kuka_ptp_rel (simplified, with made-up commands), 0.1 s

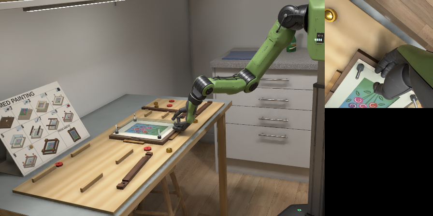R joints 14 30 89 -85 -113, 506 -496 77, 37 -87 -32, -4 33 -94, 22, tips 16 46 121, 25 82 125, 7 83 127, -10 40 66. Torso joints 737. Base. Camera 1622 694 648, -63 -71 -30, -73 68 -7

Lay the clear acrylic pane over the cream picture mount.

PTP_REL {A1 -0.49, A2 -0.21, A3 1.59, A4 -1.06, A5 0.05}
GRIP(20.6)
